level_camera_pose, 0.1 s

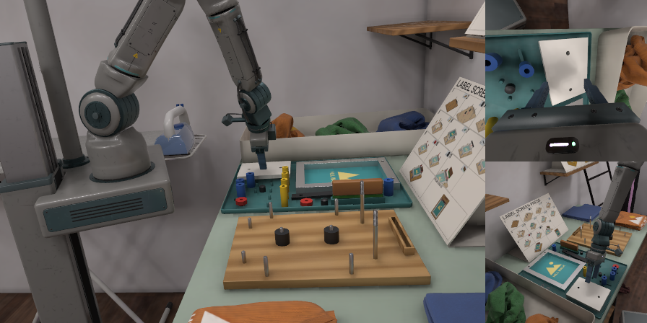R 24 379 1168, 6 88 47, 12 -47 88, 70. Base. Camera 1256, -3 32 95, 99 10 0
R506595542506588547512453588070 B500500500

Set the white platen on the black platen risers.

R506596542506588547511453588070
